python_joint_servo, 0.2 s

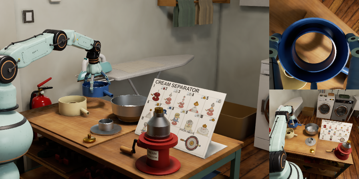R joints -17 68 36 2 62 101, 699 235 142, 13 9 -99, 11 -99 -8, 142, tips 0 -87 143, 75 42 144, -75 42 143. Torso joints 312. Base. Camera -715 -1511 721, 68 68 -26, 71 -71 0
arm.servo_j([-0.304, 1.184, 0.633, 0.027, 1.084, 1.757])
arm.gripper.move(0.142)
arm.move_thumb(0.000, -0.087, 0.143)
arm.move_index(0.075, 0.042, 0.144)
arm.move_middle(-0.075, 0.042, 0.143)
torso.move(0.312)
base.move(0.000, 0.000, 0.000)

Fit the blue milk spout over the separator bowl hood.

arm.servo_j([-0.264, 1.027, 0.858, 0.038, 1.022, 1.712])
arm.move_thumb(0.000, -0.069, 0.149)
arm.move_index(0.047, 0.026, 0.152)
arm.move_middle(-0.050, 0.029, 0.151)
